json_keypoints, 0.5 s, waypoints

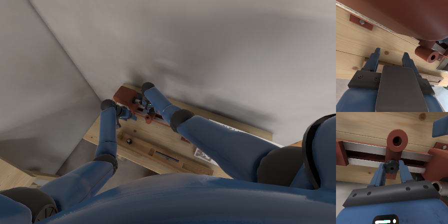R 598 28 897, 0 0 -100, 20 98 0, 39. L 563 178 880, 12 -30 -95, -27 -93 26, 64. Base. Camera 96 -9 1718, 50 -7 -86, -14 -99 0
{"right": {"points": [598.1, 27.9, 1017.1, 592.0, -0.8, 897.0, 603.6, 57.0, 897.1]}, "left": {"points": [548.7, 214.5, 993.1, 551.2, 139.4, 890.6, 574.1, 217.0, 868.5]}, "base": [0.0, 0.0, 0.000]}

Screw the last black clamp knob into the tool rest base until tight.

{"right": {"points": [598.6, 28.1, 1017.2, 588.8, 24.1, 897.3, 607.7, 30.9, 897.2]}, "left": {"points": [549.1, 214.2, 993.0, 551.1, 139.2, 890.4, 574.6, 216.8, 868.5]}, "base": [-0.2, 0.4, 0.000]}
